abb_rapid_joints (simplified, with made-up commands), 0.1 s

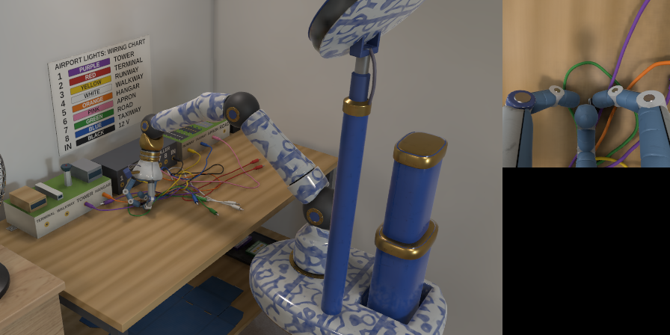R joints -2 45 3 73 18 66 23, 606 115 3, -8 32 -95, 88 -43 -22, 21, tips 0 -18 133, 15 9 132, 18 -10 95. Torso joints 393. Base. Camera -513 1217 960, 49 -74 -46, -82 -57 4
MoveAbsJ [-1.7,45.3,3.2,73.3,18.1,65.9,23.5], v10, fine, tool0;
g_MoveTo 21.0;
Set_thumb [0.0,-17.6,132.6];
Set_index [14.9,8.7,132.5];
Set_middle [17.9,-10.3,95.2];
Set_torso [392.7];
Set_base [0.0,0.0,0.0];

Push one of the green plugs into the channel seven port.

MoveAbsJ [-1.7,45.5,3.2,73.4,18.2,65.7,23.4], v10, fine, tool0;
g_MoveTo 20.9;
Set_thumb [0.0,-17.7,132.6];
Set_index [14.8,8.7,132.5];
Set_middle [18.2,-10.2,94.7];
